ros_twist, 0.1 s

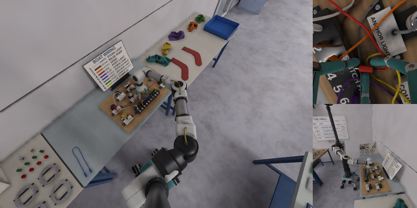R 620 -289 31, -9 8 -99, 76 -64 -12, 24, tips 0 -19 199, 16 9 200, -15 10 199. Base. Camera 34 -47 1099, 38 -27 -89, -59 -81 0

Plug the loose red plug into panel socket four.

twist: {linear: {x: 0.000, y: 0.000, z: 0.000}, angular: {x: 0.00, y: 0.00, z: 0.00}}
gripper: {position: 0.025}
thumb: {thumb_x: 0.000, thumb_y: 0.000, thumb_z: 0.000}
index: {index_x: 0.000, index_y: 0.000, index_z: 0.000}
middle: {middle_x: 0.000, middle_y: 0.000, middle_z: 0.000}
cmd_vel: {linear: {x: 0.000, y: 0.000}, angular: {z: 0.00}}
